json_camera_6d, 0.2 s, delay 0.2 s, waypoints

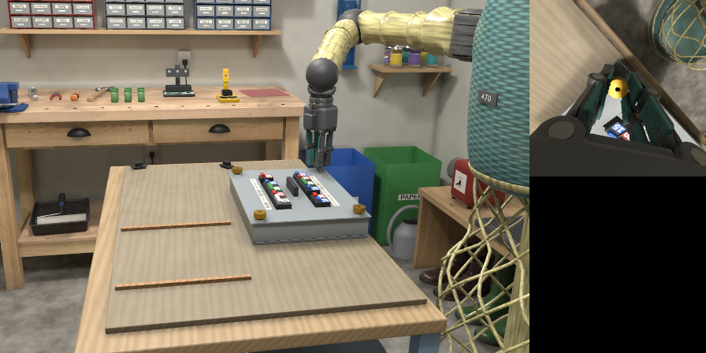R 147 -48 1557, -2 95 30, 65 24 -72, 23. Base. Camera 528, 2 -95 -31
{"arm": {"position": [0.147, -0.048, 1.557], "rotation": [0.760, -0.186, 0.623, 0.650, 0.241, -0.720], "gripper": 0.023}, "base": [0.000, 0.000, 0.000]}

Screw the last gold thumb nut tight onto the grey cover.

{"arm": {"position": [0.147, -0.038, 1.560], "rotation": [0.760, -0.187, 0.623, 0.650, 0.240, -0.721], "gripper": 0.013}, "base": [0.000, 0.000, 0.000]}
